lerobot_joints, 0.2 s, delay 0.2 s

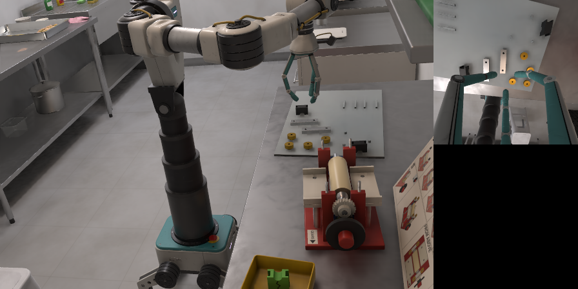R joints 92 35 -88 100 -90 93 -2, 482 -68 137, 0 -2 -100, -38 -92 1, 48, tips 0 -30 199, 26 15 200, -26 15 199. Torso joints 384. Base. Camera 590 -1459 727, -26 85 -46, 97 22 -13
{"j1.pos": 91.8, "j2.pos": 34.9, "j3.pos": -88.1, "j4.pos": 100.2, "j5.pos": -89.8, "j6.pos": 93.1, "j7.pos": -2.0, "grip.pos": 27, "thumb_x.pos": 0.0, "thumb_y.pos": -30.0, "thumb_z.pos": 199.2, "index_x.pos": 25.9, "index_y.pos": 14.9, "index_z.pos": 199.6, "middle_x.pos": -26.5, "middle_y.pos": 15.2, "middle_z.pos": 199.4, "t1.pos": 383.9, "forward.pos": 0.0, "left.pos": 0.0, "turn_left.pos": 0.0}

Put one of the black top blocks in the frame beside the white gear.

{"j1.pos": 88.5, "j2.pos": 20.7, "j3.pos": -89.8, "j4.pos": 96.0, "j5.pos": -93.2, "j6.pos": 89.7, "j7.pos": -7.6, "grip.pos": 27, "thumb_x.pos": 0.0, "thumb_y.pos": -30.2, "thumb_z.pos": 199.2, "index_x.pos": 26.7, "index_y.pos": 15.2, "index_z.pos": 199.9, "middle_x.pos": -25.9, "middle_y.pos": 14.9, "middle_z.pos": 199.7, "t1.pos": 383.7, "forward.pos": 0.1, "left.pos": 0.0, "turn_left.pos": 0.0}
